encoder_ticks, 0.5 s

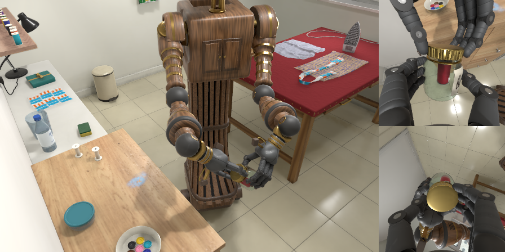R joints 60 3 41 -130 99 -34, 737 -93 141, 0 74 -67, -76 -44 -48, 57, tips 0 -37 144, 23 29 146, 0 38 146, -23 31 146. L joints 45 -13 62 -149 83 -163, 736 -48 109, 27 -68 -68, -96 -19 -20, 67, tips 0 44 145, 23 -38 147, 0 -40 147, -23 -41 147. Torso joints 855. Camera 1424 -359 895, -79 12 -60, 17 99 -3
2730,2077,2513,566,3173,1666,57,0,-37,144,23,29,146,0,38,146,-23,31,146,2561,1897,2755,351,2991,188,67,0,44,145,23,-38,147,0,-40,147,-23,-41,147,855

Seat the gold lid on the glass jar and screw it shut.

2733,2075,2504,566,3173,2323,42,0,-4,134,23,15,142,0,11,140,-23,18,143,2560,1897,2756,351,2990,193,52,0,10,137,23,-19,144,0,-20,143,-23,-21,144,855
